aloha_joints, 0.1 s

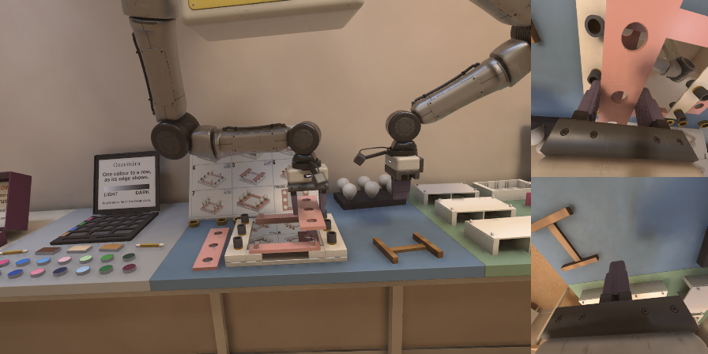R joints 11 64 -85 123 19 -61 -12, 147 -292 98, 0 0 -100, 100 0 0, 0. L joints 19 10 -100 104 17 -91 -78, 102 -56 92, -1 0 -100, -1 100 0, 54. Torso joints 646. Base. Camera -645 -13 361, 97 7 -24, 6 -100 -8
[0.330, 0.167, -1.749, 1.816, 0.301, -1.590, -1.370, 0.58, 0.199, 1.108, -1.476, 2.142, 0.325, -1.062, -0.205, 0.00, 0.646, 0.000, 0.000, 0.000]

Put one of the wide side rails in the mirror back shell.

[0.327, 0.163, -1.752, 1.793, 0.297, -1.570, -1.373, 0.47, 0.199, 1.109, -1.476, 2.142, 0.325, -1.061, -0.205, 0.00, 0.646, 0.000, 0.000, 0.000]
